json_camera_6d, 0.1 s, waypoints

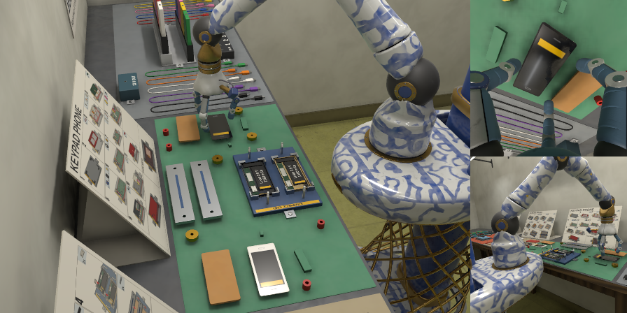R -63 -109 1316, 2 79 62, -98 14 -16, 86, tips 0 -51 146, 44 25 147, -44 26 146. Base. Camera 768, -1 -79 -62
{"arm": {"position": [-0.063, -0.109, 1.316], "rotation": [0.212, 0.602, -0.770, -0.977, 0.144, -0.156], "gripper": 0.086, "thumb": [0.000, -0.051, 0.146], "index": [0.044, 0.025, 0.147], "middle": [-0.044, 0.026, 0.146]}, "base": [0.000, 0.000, 0.000]}

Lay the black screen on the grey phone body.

{"arm": {"position": [-0.062, -0.098, 1.325], "rotation": [0.207, 0.600, -0.773, -0.978, 0.139, -0.153], "gripper": 0.086, "thumb": [0.000, -0.051, 0.146], "index": [0.044, 0.025, 0.147], "middle": [-0.044, 0.026, 0.146]}, "base": [0.000, 0.000, 0.000]}
